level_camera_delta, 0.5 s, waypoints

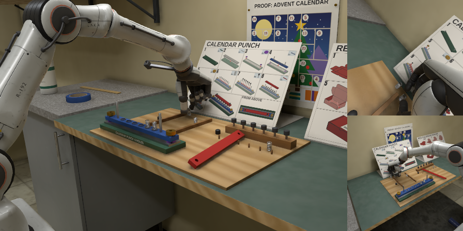R 45 347 1231, 3 100 5, 42 -6 91, 12, tips 24 43 154, 25 91 157, 9 61 106, -14 57 94, -30 55 84. Base. Camera 1229, -1 28 96, 100 5 0

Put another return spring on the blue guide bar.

R500509500500500500492t500506500i500495500m500500500r500500499l500500500 B500500500
